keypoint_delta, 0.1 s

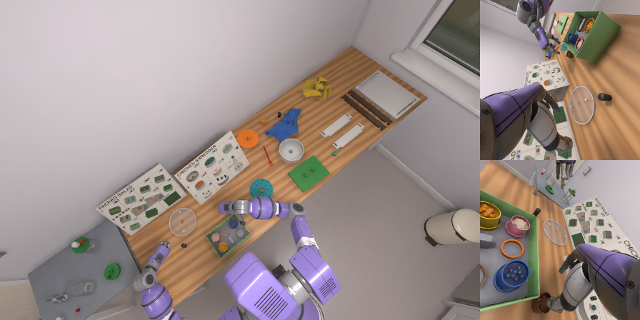R -189 1346 266, 4 98 22, -100 4 0, 34, tips 15 13 124, 15 80 126, 6 44 74, -10 40 66. L -532 1284 57, -44 81 40, -67 0 -74, 35, tips 15 -13 124, 15 -81 126, 7 -44 74, -10 -40 66. Base. Camera 1471, -8 92 39, 100 9 0

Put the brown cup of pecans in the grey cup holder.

R498534510514492518514497523t500500500i500501500m500500500r500500499 L500500500497500497503500503t500500500i500500500m500500500r500500499 B500500500
